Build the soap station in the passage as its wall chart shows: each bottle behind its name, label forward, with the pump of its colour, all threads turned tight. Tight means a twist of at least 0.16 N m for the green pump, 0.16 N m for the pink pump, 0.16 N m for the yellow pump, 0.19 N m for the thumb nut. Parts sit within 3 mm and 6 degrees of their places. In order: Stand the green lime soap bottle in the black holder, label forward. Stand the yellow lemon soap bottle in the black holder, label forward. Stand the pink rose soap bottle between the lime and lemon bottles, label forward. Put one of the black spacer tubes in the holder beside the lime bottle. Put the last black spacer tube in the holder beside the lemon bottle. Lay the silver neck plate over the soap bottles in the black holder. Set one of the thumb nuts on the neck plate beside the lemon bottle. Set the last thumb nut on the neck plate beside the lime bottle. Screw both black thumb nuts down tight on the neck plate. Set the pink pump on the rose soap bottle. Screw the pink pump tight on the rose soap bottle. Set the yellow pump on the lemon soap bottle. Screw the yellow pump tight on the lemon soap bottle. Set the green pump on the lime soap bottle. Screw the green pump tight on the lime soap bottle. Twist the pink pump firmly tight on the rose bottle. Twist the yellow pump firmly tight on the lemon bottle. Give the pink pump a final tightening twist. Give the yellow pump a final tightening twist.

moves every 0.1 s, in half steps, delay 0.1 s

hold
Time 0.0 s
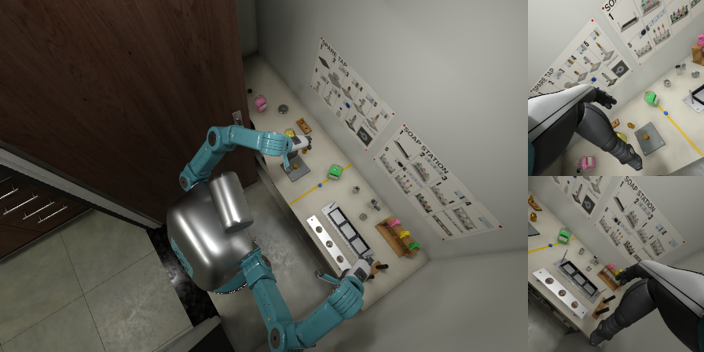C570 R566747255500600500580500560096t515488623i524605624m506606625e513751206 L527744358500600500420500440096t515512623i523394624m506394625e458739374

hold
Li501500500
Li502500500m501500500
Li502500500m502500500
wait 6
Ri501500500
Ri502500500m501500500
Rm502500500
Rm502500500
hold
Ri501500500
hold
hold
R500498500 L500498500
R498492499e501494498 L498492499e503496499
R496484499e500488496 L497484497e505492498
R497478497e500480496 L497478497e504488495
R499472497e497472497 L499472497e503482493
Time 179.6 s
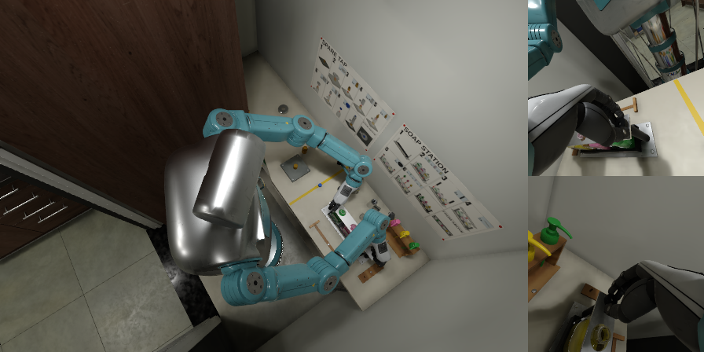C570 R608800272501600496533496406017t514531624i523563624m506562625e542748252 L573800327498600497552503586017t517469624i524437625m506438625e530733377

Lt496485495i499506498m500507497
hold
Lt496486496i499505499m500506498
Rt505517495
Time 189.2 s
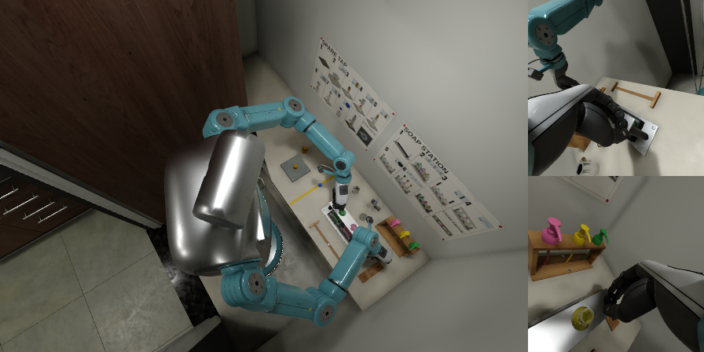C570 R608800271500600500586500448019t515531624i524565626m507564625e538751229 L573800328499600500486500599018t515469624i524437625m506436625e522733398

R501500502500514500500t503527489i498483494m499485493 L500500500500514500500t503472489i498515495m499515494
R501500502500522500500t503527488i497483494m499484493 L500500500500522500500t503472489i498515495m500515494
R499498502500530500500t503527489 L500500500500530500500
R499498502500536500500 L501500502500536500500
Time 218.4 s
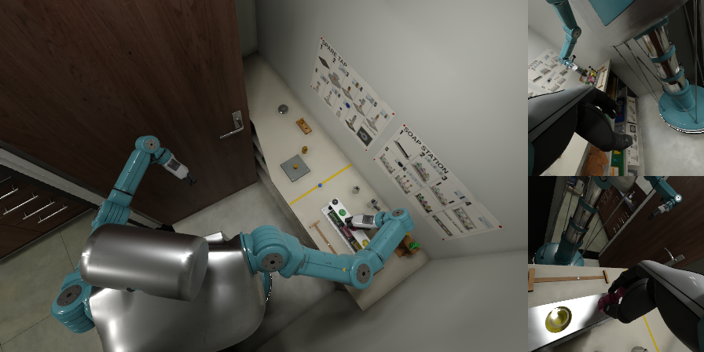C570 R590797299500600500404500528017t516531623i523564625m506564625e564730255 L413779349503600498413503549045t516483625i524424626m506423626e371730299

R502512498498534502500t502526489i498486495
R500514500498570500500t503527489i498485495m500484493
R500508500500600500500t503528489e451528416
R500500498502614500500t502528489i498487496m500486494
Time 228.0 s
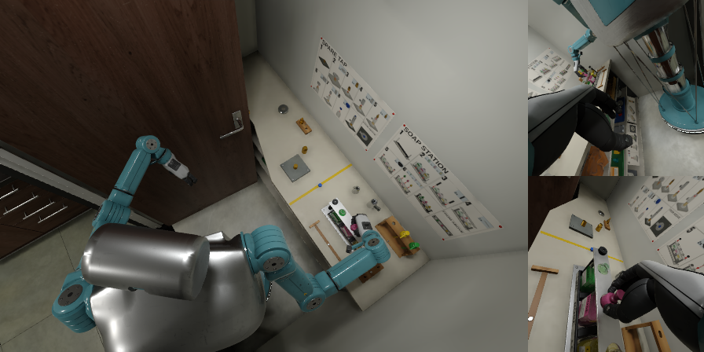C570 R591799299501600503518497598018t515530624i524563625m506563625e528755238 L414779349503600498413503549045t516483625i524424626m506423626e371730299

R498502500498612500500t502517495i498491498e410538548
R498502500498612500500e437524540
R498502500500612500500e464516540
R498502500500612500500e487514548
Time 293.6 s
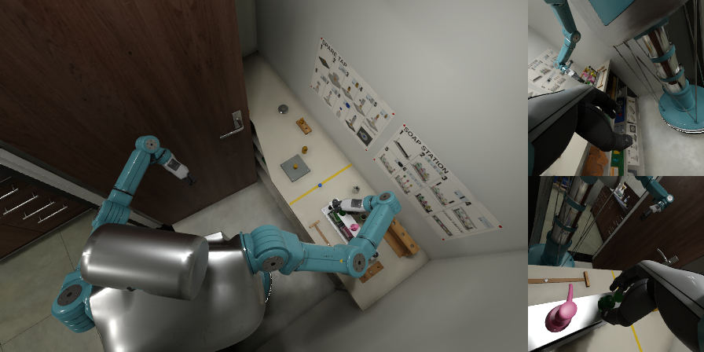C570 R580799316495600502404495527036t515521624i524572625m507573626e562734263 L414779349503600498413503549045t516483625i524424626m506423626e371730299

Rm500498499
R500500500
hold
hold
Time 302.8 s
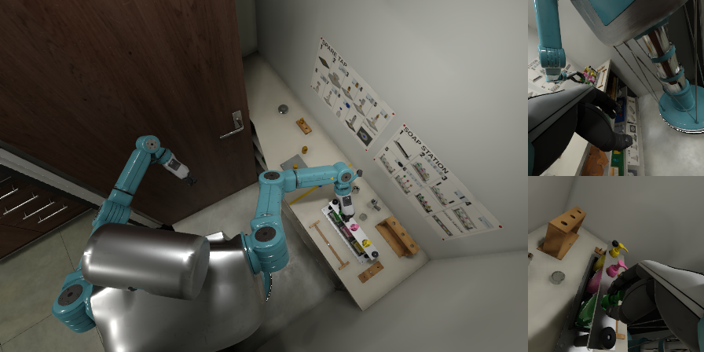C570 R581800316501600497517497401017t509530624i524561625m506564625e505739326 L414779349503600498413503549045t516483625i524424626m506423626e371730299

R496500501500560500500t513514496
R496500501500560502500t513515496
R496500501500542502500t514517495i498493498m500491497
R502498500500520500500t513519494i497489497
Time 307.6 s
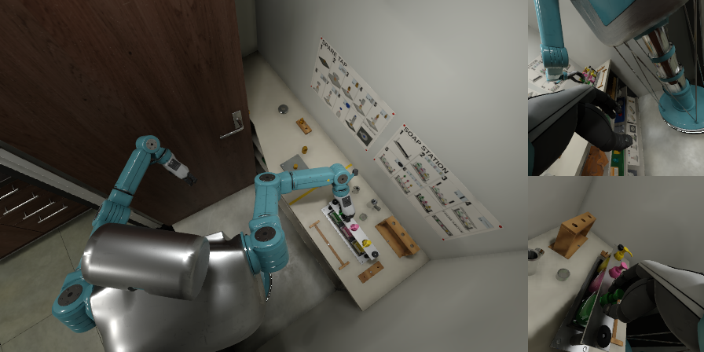C570 R580800316501600497536497407020t516530624i524566625m506564625e499741325 L414779349503600498413503549045t516483625i524424626m506423626e371730299

Rt499502500i500498500
Rm501500500
hold
Rt500502499
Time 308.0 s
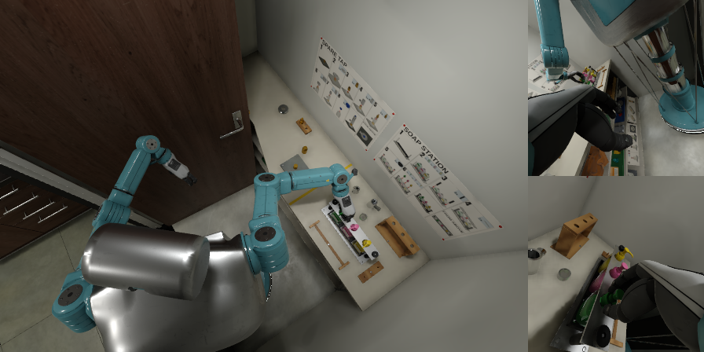C570 R580800316501600497536497407021t515529625i524566626m507565625e499741325 L414779349503600498413503549045t516483625i524424626m506423626e371730299

Rt500501499
Rt500501500i500499500
R500500500t500501500
R500498500t500500501i500501500m500501500
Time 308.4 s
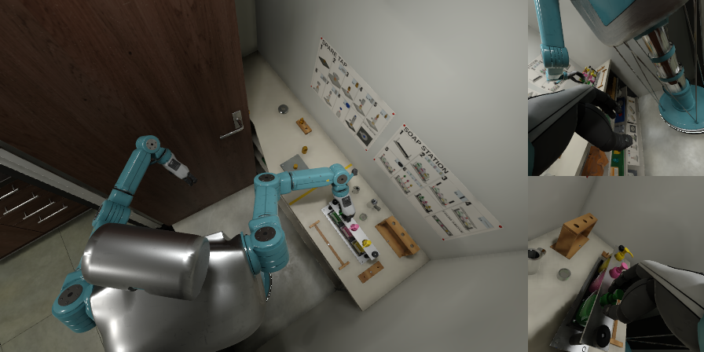C570 R580800316501600497536497407021t515529624i524566626m507565625e499741325 L414779349503600498413503549045t516483625i524424626m506423626e371730299

Rt500499500i500502500m500502500
R500494500t500498500i500503500m500503500
R500476500t500497500i500503500m500503500
R500456500t500493500i500506500m500507500
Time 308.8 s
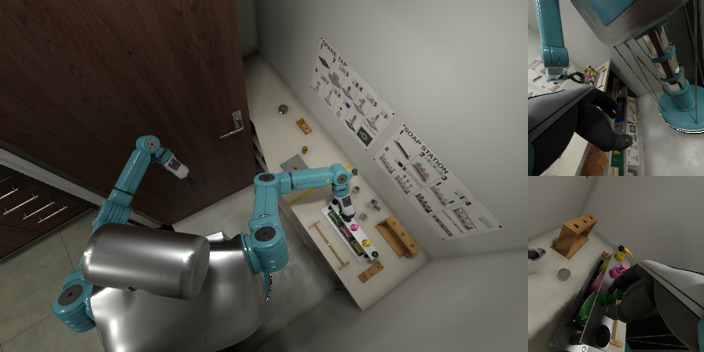C570 R580799316501600497536497407024t515528625i524568626m507567625e499741325 L414779349503600498413503549045t516483625i524424626m506423626e371730299

R498438500t500488499i500510499m500512500
R493428497t500485499i500514499m500516500e485470522
R478428491t500488500m499511501
R463436485m499506500
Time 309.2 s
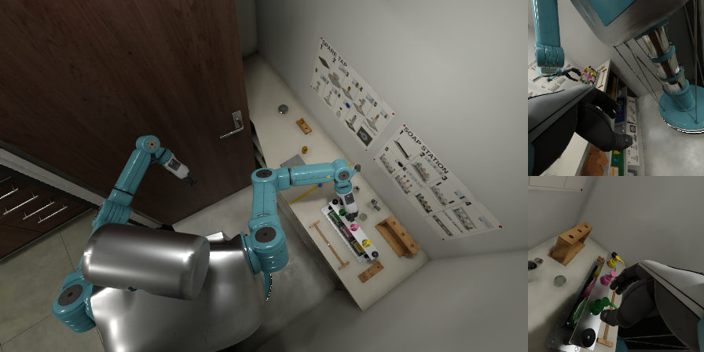C570 R580787316501600497536497407047t515516624i524578625m507579625e497736329 L414779349503600498413503549045t516483625i524424626m506423626e371730299

R455442481i499502500
R452448479t500499500
R459460482
R470474486
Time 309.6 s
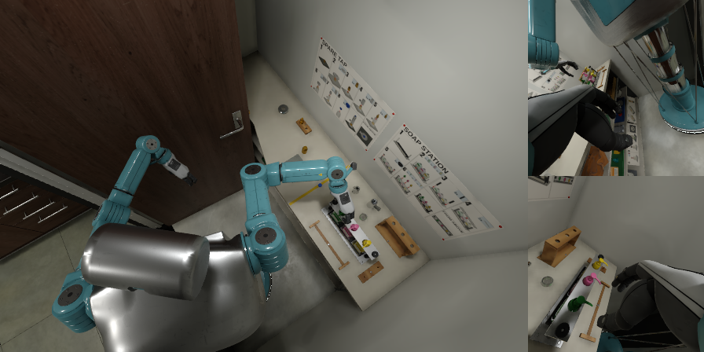C570 R571774312501600497536497407060t515509625i524584625m506585625e488732330 L414779349503600498413503549045t516483625i524424626m506423626e371730299

R483486492
R493494497
hold
R500500500
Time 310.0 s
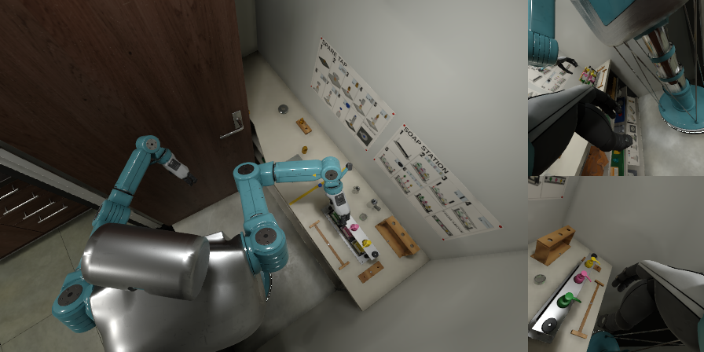C570 R566770310501600497536497407060t515509625i523584625m506585625e483731330 L414779349503600498413503549045t516483625i524424626m506423626e371730299

hold
hold
hold
hold
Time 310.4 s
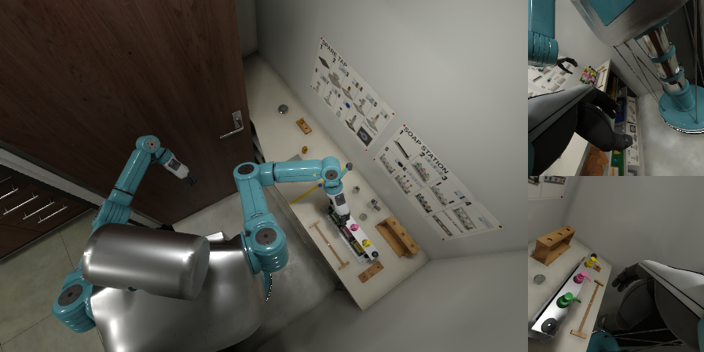C570 R566770310501600497536497407060t515509625i523584625m506585625e483731330 L414779349503600498413503549045t516483625i524424626m506423626e371730299

hold
hold
hold
hold
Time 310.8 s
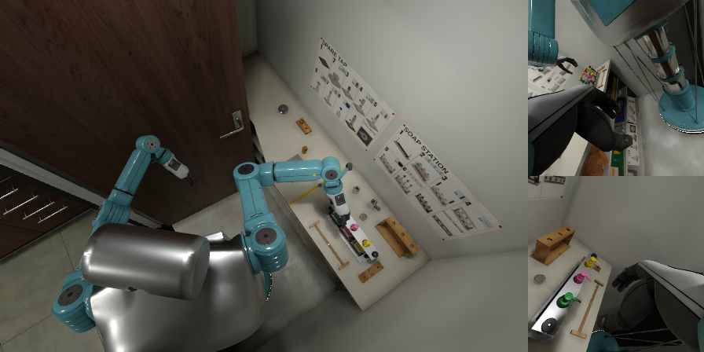C570 R566770310501600497536497407060t515509625i523584625m506585625e483731330 L414779349503600498413503549045t516483625i524424626m506423626e371730299

hold
hold
hold
hold
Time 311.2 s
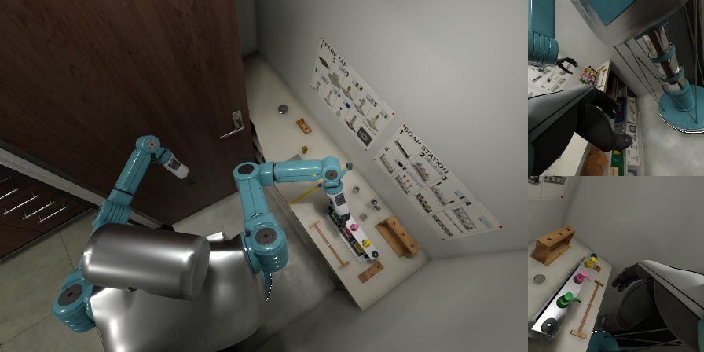C570 R566770310501600497536497407060t515509625i523584625m506585625e483731330 L414779349503600498413503549045t516483625i524424626m506423626e371730299

hold
hold
hold
hold
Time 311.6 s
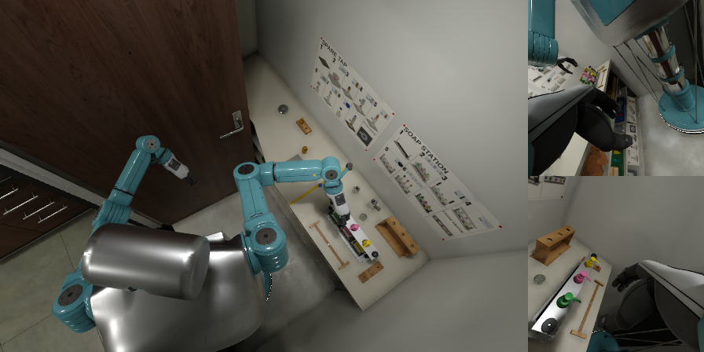C570 R566770310501600497536497407060t515509625i523584625m506585625e483731330 L414779349503600498413503549045t516483625i524424626m506423626e371730299

hold
hold
hold
hold
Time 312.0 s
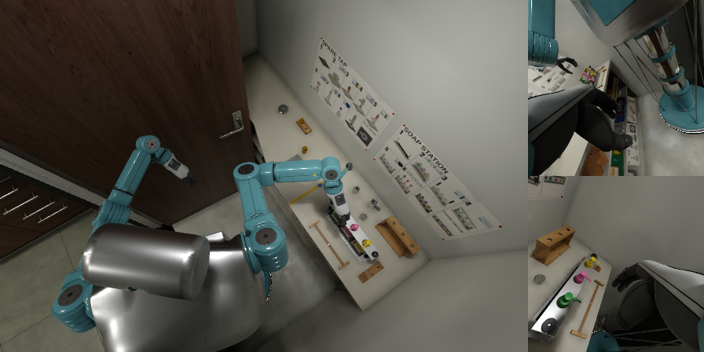C570 R566770310501600497536497407060t515509625i523584625m506585625e483731330 L414779349503600498413503549045t516483625i524424626m506423626e371730299

hold
hold
hold
hold
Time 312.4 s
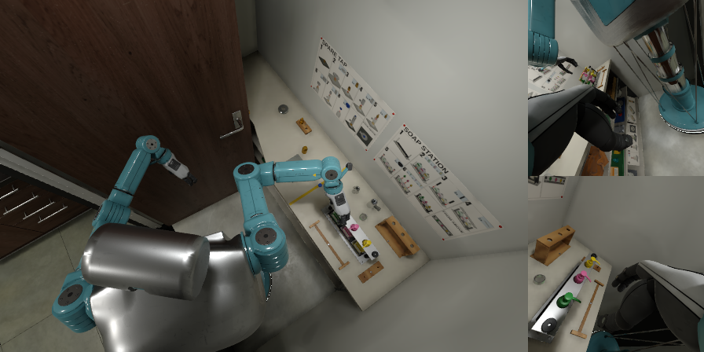C570 R566770310501600497536497407060t515509625i523584625m506585625e483731330 L414779349503600498413503549045t516483625i524424626m506423626e371730299

hold
hold
hold
hold
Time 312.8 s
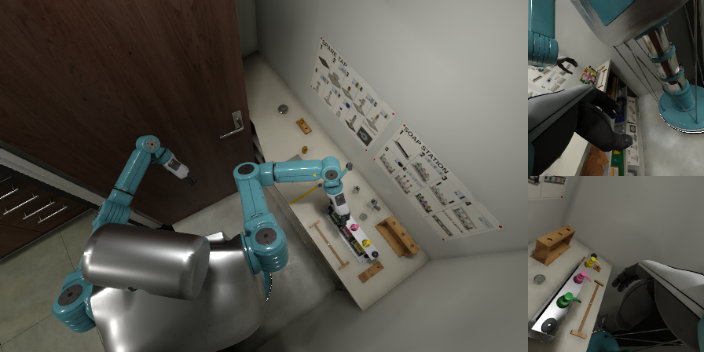C570 R566770310501600497536497407060t515509625i523584625m506585625e483731330 L414779349503600498413503549045t516483625i524424626m506423626e371730299

hold
hold
hold
hold
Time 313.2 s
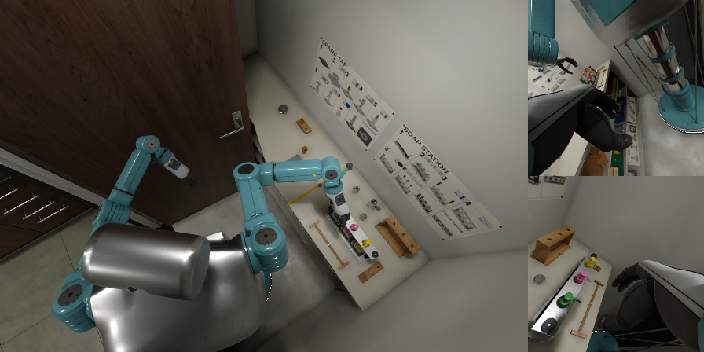C570 R566770310501600497536497407060t515509625i523584625m506585625e483731330 L414779349503600498413503549045t516483625i524424626m506423626e371730299

hold
hold
hold
hold
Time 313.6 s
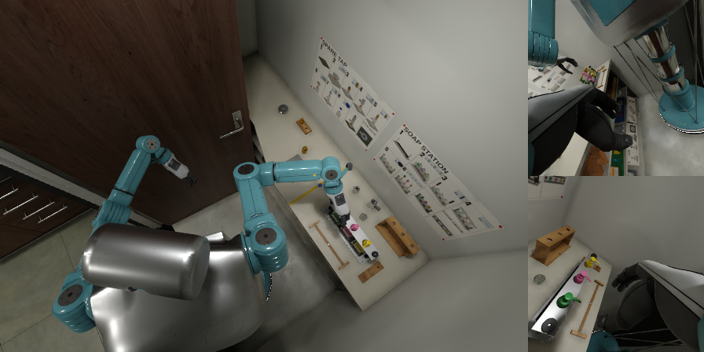C570 R566770310501600497536497407060t515509625i523584625m506585625e483731330 L414779349503600498413503549045t516483625i524424626m506423626e371730299

hold
hold
hold
hold
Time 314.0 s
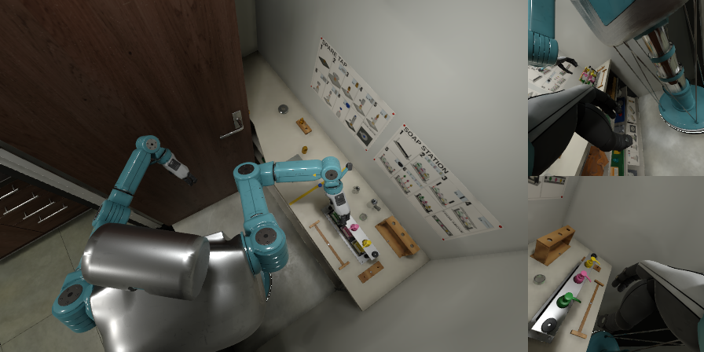C570 R566770310501600497536497407060t515509625i523584625m506585625e483731330 L414779349503600498413503549045t516483625i524424626m506423626e371730299

hold
hold
hold
hold
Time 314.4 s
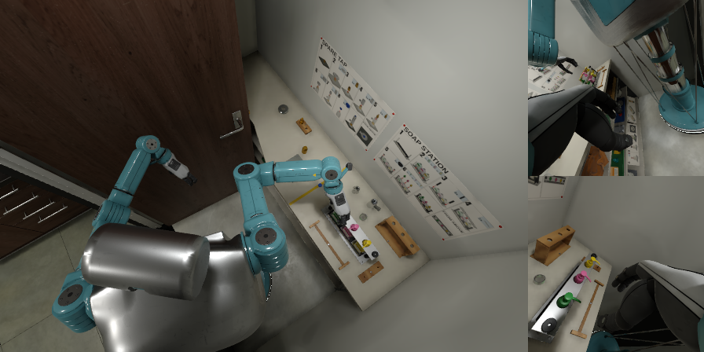C570 R566770310501600497536497407060t515509625i523584625m506585625e483731330 L414779349503600498413503549045t516483625i524424626m506423626e371730299

hold
hold
hold
hold
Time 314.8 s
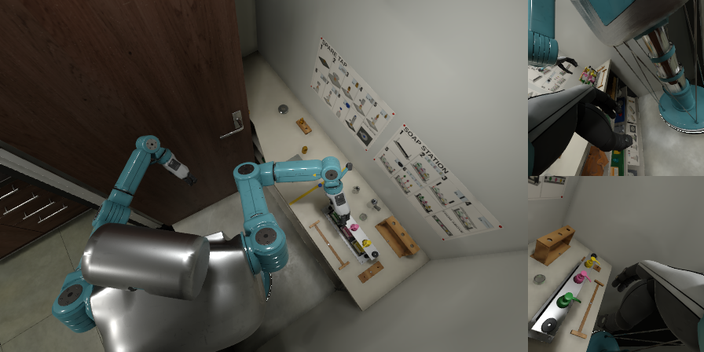C570 R566770310501600497536497407060t515509625i523584625m506585625e483731330 L414779349503600498413503549045t516483625i524424626m506423626e371730299

hold
hold
hold
hold
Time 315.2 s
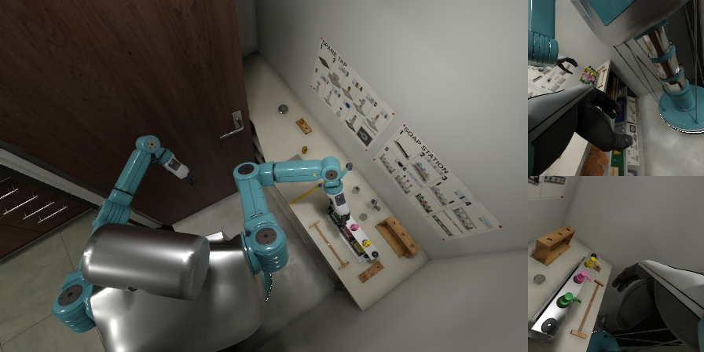C570 R566770310501600497536497407060t515509625i523584625m506585625e483731330 L414779349503600498413503549045t516483625i524424626m506423626e371730299

hold
hold
hold
hold
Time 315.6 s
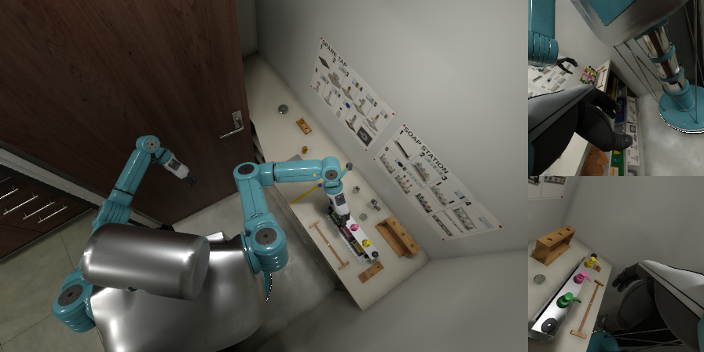C570 R566770310501600497536497407060t515509625i523584625m506585625e483731330 L414779349503600498413503549045t516483625i524424626m506423626e371730299

hold
hold
hold
hold
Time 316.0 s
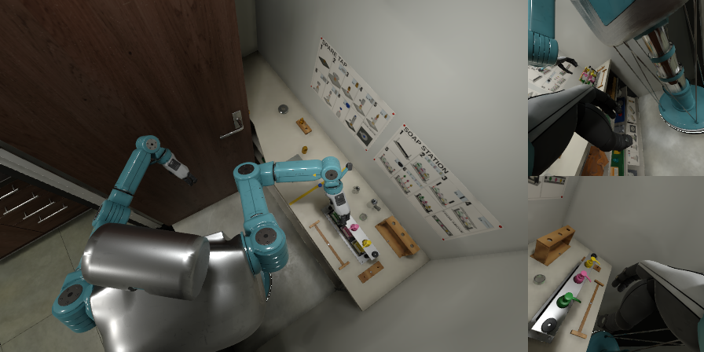C570 R566770310501600497536497407060t515509625i523584625m506585625e483731330 L414779349503600498413503549045t516483625i524424626m506423626e371730299

hold
hold
hold
hold
